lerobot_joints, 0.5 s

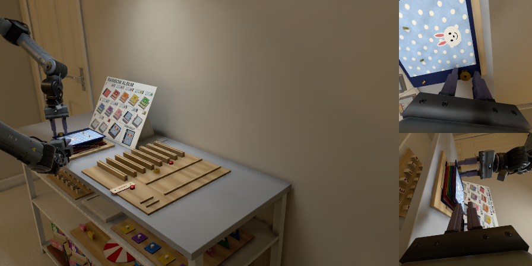R joints -23 22 -22 79 -28 38 79, 299 -89 84, 64 77 -5, -1 7 100, 13. L joints 63 24 -112 93 -58 -27 -137, 351 110 71, 1 0 -100, -92 38 -1, 35. Torso joints 632. Base. Camera -158 -1316 555, 66 67 -34, 71 -70 -1
{"right_j1.pos": -22.6, "right_j2.pos": 21.8, "right_j3.pos": -21.6, "right_j4.pos": 79.2, "right_j5.pos": -28.1, "right_j6.pos": 37.5, "right_j7.pos": 78.8, "right_grip.pos": 14, "left_j1.pos": 62.8, "left_j2.pos": 24.4, "left_j3.pos": -111.5, "left_j4.pos": 93.4, "left_j5.pos": -57.6, "left_j6.pos": -26.7, "left_j7.pos": -136.6, "left_grip.pos": 37, "t1.pos": 631.9, "forward.pos": 0.0, "left.pos": 0.0, "turn_left.pos": 0.0}

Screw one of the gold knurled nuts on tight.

{"right_j1.pos": -22.6, "right_j2.pos": 21.8, "right_j3.pos": -21.6, "right_j4.pos": 79.2, "right_j5.pos": -28.1, "right_j6.pos": 37.5, "right_j7.pos": 78.8, "right_grip.pos": 14, "left_j1.pos": 57.6, "left_j2.pos": 25.9, "left_j3.pos": -103.8, "left_j4.pos": 92.4, "left_j5.pos": -61.7, "left_j6.pos": -30.3, "left_j7.pos": -105.1, "left_grip.pos": 37, "t1.pos": 631.9, "forward.pos": 0.0, "left.pos": 0.0, "turn_left.pos": 0.0}
